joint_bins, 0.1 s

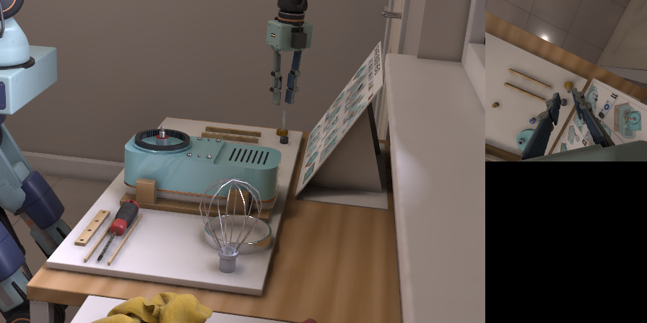R joints -31 67 2 44 -2 70 84, 607 355 840, -2 -1 -100, 79 61 -2, 29. Torso joints 328. Base. Camera 685 -1514 1366, -8 93 -35, 99 11 6

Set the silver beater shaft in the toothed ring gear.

128 129 128 127 128 128 128 53 128 128 128 128
